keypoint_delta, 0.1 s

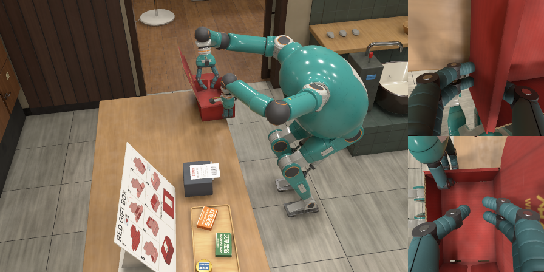R -21 1073 1609, 8 91 -41, -98 1 -17, 17, tips 0 -17 146, 12 17 147, -12 18 147. L 58 1185 1537, -6 95 31, -16 -31 94, 4, tips 0 13 144, 12 -8 143, -12 -9 144. Base. Camera 1218, -3 65 76, 100 4 0

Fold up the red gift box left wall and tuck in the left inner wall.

R504499446485514536503514539t500505500i500494500m500495500 L499504499501501496499498505t500479489i500511496m500512496
